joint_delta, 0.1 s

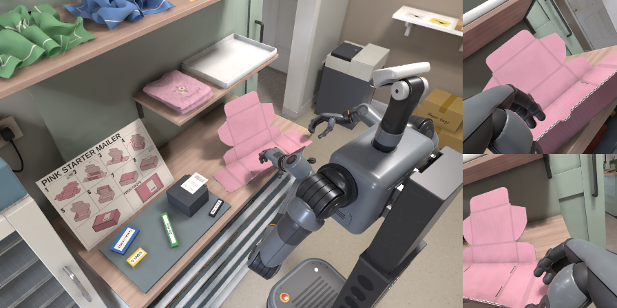R joints -22 34 14 128 81 -60 20, 442 -266 935, 2 79 -61, 100 -3 0, 40, tips 17 19 123, 26 75 124, 6 75 125, -15 76 121. L joints 5 32 -60 133 -26 -77 62, 423 22 926, 30 -8 -95, -94 13 -30, 72, tips 17 9 123, 27 -80 125, 6 -79 125, -15 -78 121. Torso joints 683. Base. Camera -211 750 1933, 55 -44 -71, -62 -78 0

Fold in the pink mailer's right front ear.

R511461497456552515476500t500500500i500500500m500500500r500500500 L494481475465429496534496t500500500i500505500m500505500r500505500 B500500500
